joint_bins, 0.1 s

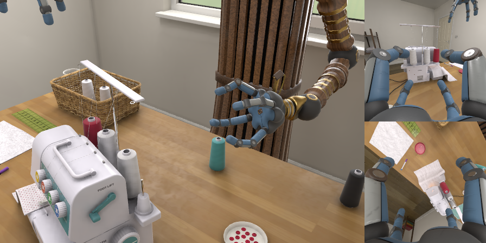R joints 42 101 -83 84 101 -98 -47, 759 -256 1271, 0 0 -100, 0 100 0, 195, tips 0 -110 179, 109 0 179, 0 109 179, -109 0 179. L joints -17 -39 23 126 118 -31 33, 504 215 1019, 87 -48 12, -41 -58 70, 113, tips 0 67 179, 67 0 178, 0 -67 179, -67 0 179. Torso joints 424. Camera 1208 624 1457, -68 -54 -50, -62 78 0

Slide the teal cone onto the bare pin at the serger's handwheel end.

128 128 128 128 128 128 128 255 128 128 128 128 128 128 128 128 128 128 128 128 134 127 127 125 130 117 107 149 128 128 128 128 128 128 128 128 128 128 128 128 128
